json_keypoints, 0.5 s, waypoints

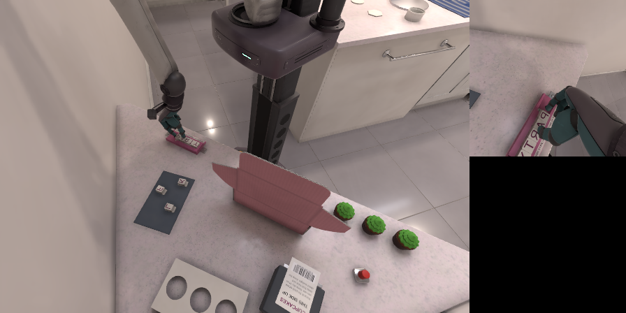R 335 -87 42, -14 34 -93, 36 -86 -37, 21, tips 15 22 124, 15 72 126, 7 43 74, -10 40 66, -21 39 60. Base. Camera 513 475 693, -36 -44 -82, -78 63 1
{"arm": {"points": [352.4, -128.0, 153.9, 328.0, -69.6, 49.9, 342.5, -104.6, 34.9], "thumb": [14.9, 21.7, 124.4], "index": [14.9, 71.7, 125.7], "middle": [6.6, 43.3, 74.3], "ring": [-9.8, 40.1, 66.1], "little": [-21.1, 38.9, 59.6]}, "base": [0.0, 0.0, 0.000]}

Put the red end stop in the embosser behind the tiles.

{"arm": {"points": [426.7, 16.2, 229.0, 381.1, 45.2, 119.8, 409.9, 16.7, 108.4], "thumb": [14.5, 20.7, 124.4], "index": [14.8, 72.3, 125.6], "middle": [6.6, 43.0, 74.0], "ring": [-9.9, 40.1, 65.9], "little": [-21.4, 39.6, 58.8]}}
